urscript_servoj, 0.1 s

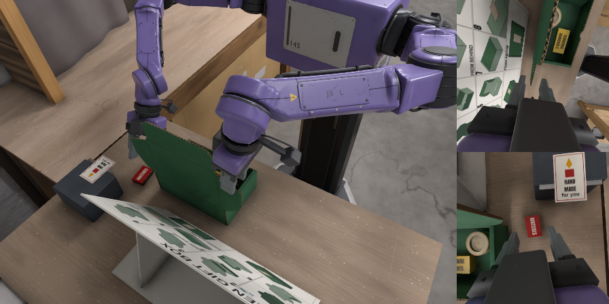R joints 105 49 63 98 -87 -58 58, 622 -216 60, 48 11 -87, 22 -98 0, 60. L joints 109 21 80 61 -32 -108 -11, 617 104 211, 2 -17 -99, -99 -10 0, 30. Torso joints 773. Camera 907 373 737, -48 -46 -75, -63 77 -6
servoj([1.8384, 0.8580, 1.0994, 1.7136, -1.5160, -1.0165, 1.0164]) # right
rq_move(92) # right
servoj([1.8970, 0.3735, 1.3969, 1.0586, -0.5569, -1.8861, -0.1848]) # left
rq_move(174) # left
set_torso([0.773])

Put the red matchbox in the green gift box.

servoj([1.7729, 0.7887, 1.0872, 1.6121, -1.5496, -0.9401, 0.9868]) # right
servoj([1.8979, 0.3749, 1.3969, 1.0618, -0.5568, -1.8857, -0.1832]) # left
